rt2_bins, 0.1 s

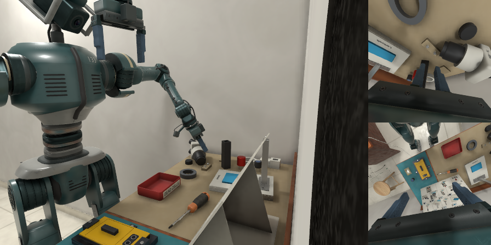R 350 13 483, 0 0 -100, 0 100 0, 110. L 272 509 103, 34 33 -88, -70 71 -1, 24. Base. Camera 829 -347 418, -61 77 -18, 79 62 -2

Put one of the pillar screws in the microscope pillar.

0 128 128 128 128 128 128 0 128 131 118 129 128 125 200 128 128 128
